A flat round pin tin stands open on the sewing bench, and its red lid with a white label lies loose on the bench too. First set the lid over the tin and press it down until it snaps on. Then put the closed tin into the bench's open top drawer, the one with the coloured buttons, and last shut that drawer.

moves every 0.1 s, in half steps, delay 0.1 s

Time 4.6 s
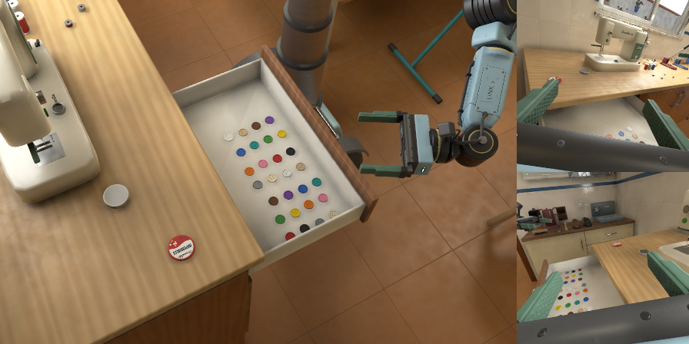C560 R461706491522507403403487477110e491702606 L560711386400506506506500600110e628680450

hold
R500506500 L500506500
R500520500e500518500 L500520500e500518500
R500536500e500536500 L500536500e500536500
R500548500e502546500 L500548500e498546500
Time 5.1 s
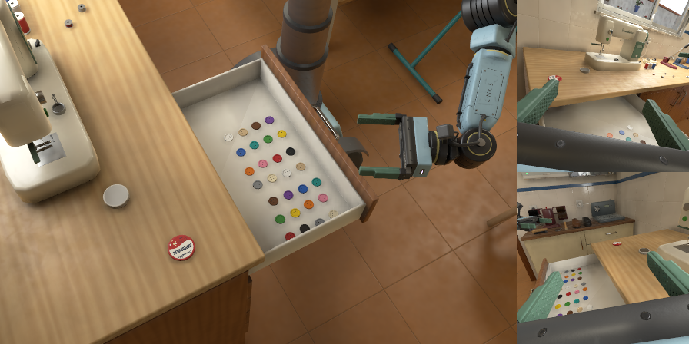C560 R461709491522507403403487477110e491704606 L560714386400507506506500600110e628682450

R500550500e502544498 L500550500e496546498
R500546500e502542500 L500546500e498542500
R500538500e498540500 L500536500e502540500
R500522500e494534503 L500522500e506530501
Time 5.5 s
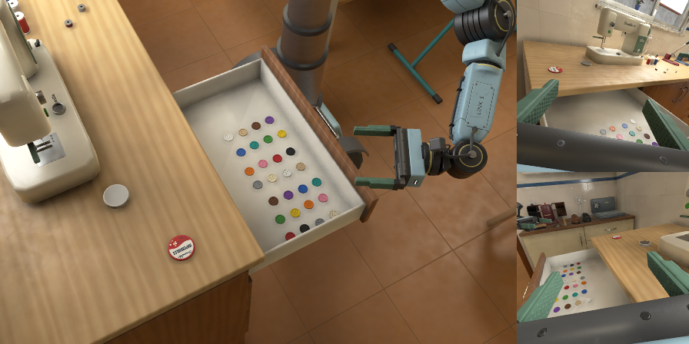C560 R461719491522507403403487477110e491713606 L560724386400506506506500600110e628692450

hold
hold
hold
hold
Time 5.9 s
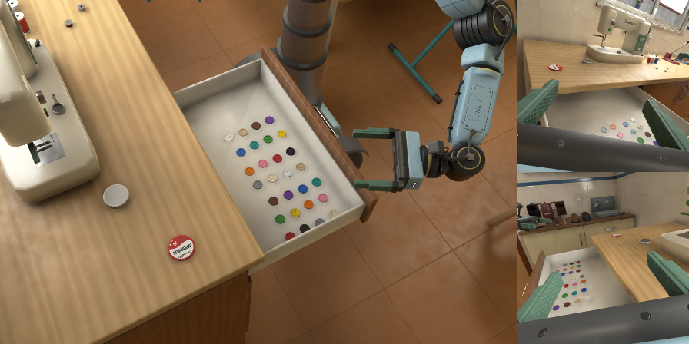C560 R461721491522507403404487477110e491717606 L560726386400506506506500600110e629695450

hold
L485504493502496498470
L469506487503488494500
L445510477505480489500
L431516471509476485500
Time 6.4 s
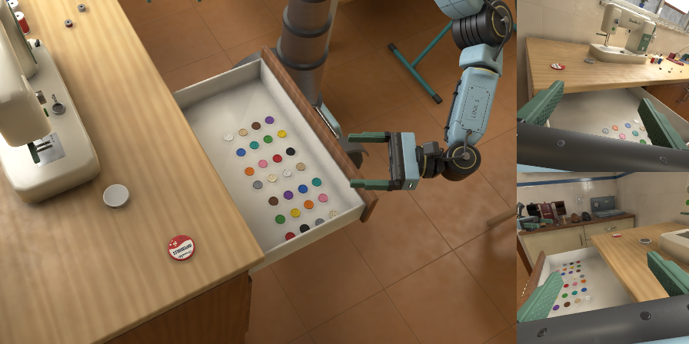C560 R461721491522507403403487477110e491717606 L556727384400508503502498600090e628696451

L420518464510472483500
L414520462510468483500
L414520462508468481500
L414520462508468481500
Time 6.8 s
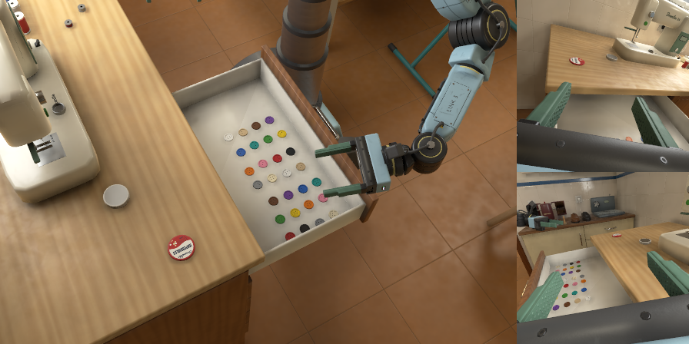C560 R461721491522507403403487477110e491717606 L540730377403520484482492598080e626697449

L412520461510468481500
L414518462510468483500
L425514469509472485500
L435514474507476487500e447400375
